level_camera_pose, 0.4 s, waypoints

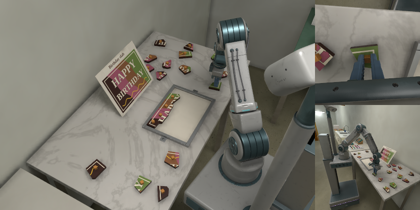R 294 1095 1173, 0 100 0, -35 0 -94, 12. Base. Camera 1124, 0 73 68, 100 0 0
R574774543500600500465500406012 B500500500

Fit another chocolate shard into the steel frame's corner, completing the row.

R574771543500600500467500406011
